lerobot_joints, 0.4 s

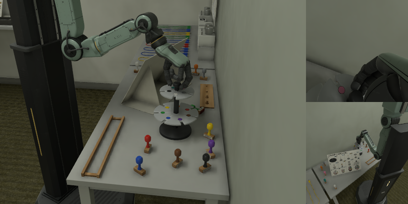R joints -13 -4 122 -5 -82 7, 521 100 228, -1 -1 -100, 100 9 -1, 35, tips 20 29 149, 31 84 149, 8 83 150, -13 48 79. Torso joints 825. Base. Camera 1007 -879 728, -46 75 -47, 86 52 0
{"j1.pos": -12.5, "j2.pos": -3.7, "j3.pos": 121.8, "j4.pos": -4.8, "j5.pos": -82.1, "j6.pos": 6.6, "grip.pos": 30, "thumb_x.pos": 19.5, "thumb_y.pos": 29.4, "thumb_z.pos": 148.7, "index_x.pos": 30.9, "index_y.pos": 83.5, "index_z.pos": 149.5, "middle_x.pos": 8.5, "middle_y.pos": 83.1, "middle_z.pos": 150.1, "ring_x.pos": -13.3, "ring_y.pos": 48.3, "ring_z.pos": 79.3, "t1.pos": 824.9, "forward.pos": 0.0, "left.pos": 0.0, "turn_left.pos": 0.0}

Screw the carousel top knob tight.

{"j1.pos": -1.8, "j2.pos": -0.4, "j3.pos": 118.1, "j4.pos": 19.7, "j5.pos": -86.3, "j6.pos": -29.2, "grip.pos": 30, "thumb_x.pos": 19.3, "thumb_y.pos": 29.2, "thumb_z.pos": 148.7, "index_x.pos": 30.9, "index_y.pos": 83.6, "index_z.pos": 149.5, "middle_x.pos": 8.5, "middle_y.pos": 83.2, "middle_z.pos": 149.6, "ring_x.pos": -13.4, "ring_y.pos": 48.7, "ring_z.pos": 78.5, "t1.pos": 824.9, "forward.pos": 0.0, "left.pos": 0.0, "turn_left.pos": 0.0}
